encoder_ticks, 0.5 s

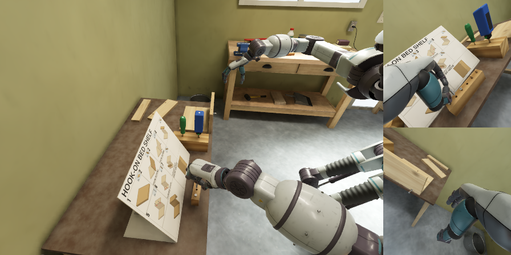R joints 114 84 -80 115 69 -61 36, 682 -470 165, 1 0 -100, 100 0 1, 90, tips 21 3 153, 30 113 155, 6 113 154. L joints 89 63 -56 96 74 -42 3, 847 347 102, 24 -13 -96, -86 43 -27, 0, tips 25 -46 133, 27 -69 135, 9 -55 83. Torso joints 371. Base. Camera 812 788 727, 10 -78 -62, -99 -13 1
3342,3006,1141,3356,2838,1354,2452,90,21,3,153,30,113,155,6,113,154,3056,2764,1405,3144,2892,1569,2077,0,25,-46,133,27,-69,135,9,-55,83,371,0,0,2048

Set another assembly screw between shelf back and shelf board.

3343,3007,1141,3356,2838,1354,2452,91,21,3,153,30,113,155,6,113,154,3080,2770,1389,3150,2899,1564,2085,0,24,-48,132,28,-66,134,9,-54,83,371,0,0,2048
